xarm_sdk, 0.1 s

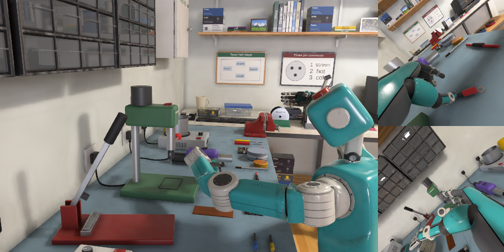R 316 -95 341, -12 99 11, 98 13 -11, 63, tips 10 -8 81, 14 69 82, 3 70 83, -8 70 80, -19 69 68. L 487 61 44, -4 -48 -88, -60 72 -36, 17, tips 10 -13 82, 10 -50 83, 4 -29 49, -7 -26 44, -14 -26 39. Camera -302 754 455, 80 -56 -22, -57 -82 1
right.set_servo_cartesian([316.1, -95.0, 340.8, -45.5, -81.1, -37.2])
right.set_gripper_position(850)
right.move_thumb(9.8, -7.6, 81.3)
right.move_index(13.9, 69.4, 82.1)
right.move_middle(2.6, 69.8, 82.7)
right.move_ring(-8.3, 70.1, 80.3)
right.move_little(-18.6, 68.6, 67.6)
left.set_servo_cartesian([487.3, 61.3, 43.8, -157.8, -18.4, -147.6])
left.set_gripper_position(228)
left.move_thumb(10.1, -12.6, 82.3)
left.move_index(10.2, -50.3, 83.0)
left.move_middle(3.8, -28.9, 48.9)
left.move_ring(-6.9, -26.5, 43.6)
left.move_little(-14.3, -26.0, 39.1)

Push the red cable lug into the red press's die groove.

right.set_servo_cartesian([316.1, -95.1, 340.8, -45.3, -81.1, -37.3])
left.set_servo_cartesian([487.1, 61.3, 35.1, -160.3, -18.2, -146.8])
left.set_gripper_position(164)
left.move_thumb(10.1, -14.6, 81.9)
left.move_index(10.1, -45.7, 81.9)
left.move_middle(3.8, -28.9, 48.4)
left.move_ring(-6.8, -26.0, 43.9)
left.move_little(-13.7, -25.7, 39.4)
